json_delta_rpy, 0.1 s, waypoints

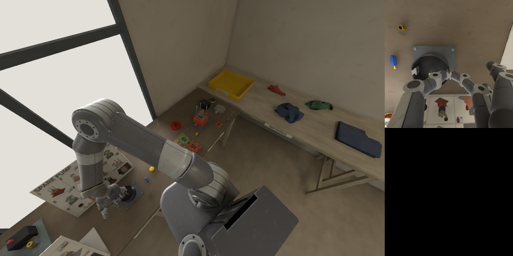R 365 406 896, -1 5 -100, -22 97 5, 6, tips 0 -16 176, 30 94 176, 0 14 178, -30 97 176. Base. Camera 0 113 1786, 48 -35 -80, -59 -81 0

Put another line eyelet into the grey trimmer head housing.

{"arm": {"position": {"x": -0.4, "y": -0.6, "z": -7.5}, "rotation": {"roll": 0.1, "pitch": 0.0, "yaw": 1.0}, "grip": 0.00, "thumb": {"thumb_x": 0.0, "thumb_y": 10.3, "thumb_z": -3.8}, "index": {"index_x": 0.0, "index_y": 0.1, "index_z": -0.1}, "middle": {"middle_x": 0.0, "middle_y": -16.6, "middle_z": -7.2}, "ring": {"ring_x": 0.0, "ring_y": -0.4, "ring_z": 0.2}}}
